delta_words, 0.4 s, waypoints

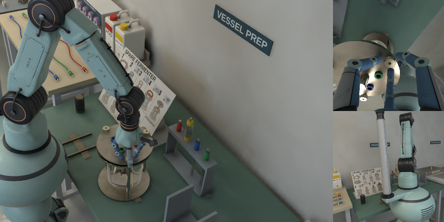R -48 1022 943, 0 100 -1, -82 0 -57, 35, tips 0 -25 146, 28 9 146, -16 16 145. Base. Camera 2036, 5 65 76, 100 -8 0

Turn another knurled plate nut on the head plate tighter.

R right 0 tipaway 0 open 3t500498501i496504501m493498502 B500500500
